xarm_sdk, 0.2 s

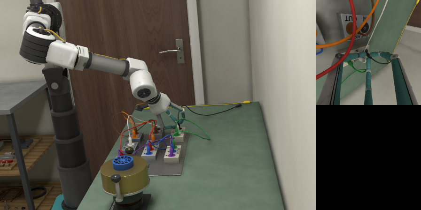R 534 -361 56, 38 56 -74, 49 55 67, 11, tips 0 -14 199, 10 6 198, -9 6 198. Base. Camera 516 -1955 664, -3 95 -31, 99 0 -11
arm.set_servo_cartesian([534.4, -360.7, 55.7, 137.5, -3.8, 141.9])
arm.set_gripper_position(55)
arm.move_thumb(0.0, -14.2, 199.1)
arm.move_index(10.3, 5.7, 198.1)
arm.move_middle(-8.6, 5.6, 197.8)
base.move(0.0, 0.0, 0.0)

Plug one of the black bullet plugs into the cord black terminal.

arm.set_servo_cartesian([534.0, -360.0, 55.0, 139.9, -3.7, 142.0])
arm.set_gripper_position(0)
arm.move_thumb(0.0, -15.0, 199.3)
arm.move_index(6.4, 5.0, 197.4)
arm.move_middle(-5.0, 4.7, 197.2)
base.move(0.1, 0.0, 0.0)
